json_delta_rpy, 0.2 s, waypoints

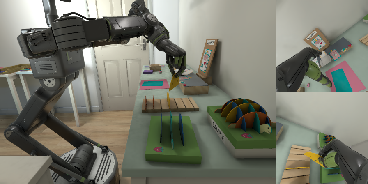R 626 -247 162, 2 -1 -100, 90 -43 2, 0, tips 15 40 124, 23 53 125, 6 52 125, -10 41 57, -22 41 51. L 575 134 286, 0 0 -100, -100 0 0, 96, tips 15 12 123, 21 -106 124, 4 -106 125, -13 -107 122, -28 -104 102. Camera 525 -885 312, -8 94 -33, 100 7 -7

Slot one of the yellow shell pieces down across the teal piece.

{"right": {"position": {"x": -5.7, "y": -25.8, "z": 6.7}, "rotation": {"roll": -0.1, "pitch": -0.4, "yaw": -9.5}, "thumb": {"thumb_x": 2.0, "thumb_y": 13.8, "thumb_z": -5.2}, "index": {"index_x": -0.6, "index_y": -6.6, "index_z": -2.4}, "middle": {"middle_x": -0.6, "middle_y": -7.2, "middle_z": -3.1}, "ring": {"ring_x": -0.2, "ring_y": 0.1, "ring_z": 0.0}, "little": {"little_x": 0.2, "little_y": 0.7, "little_z": -0.7}}, "left": {"position": {"x": 0.3, "y": 0.0, "z": -0.2}, "rotation": {"roll": 0.1, "pitch": 0.0, "yaw": 0.0}}}
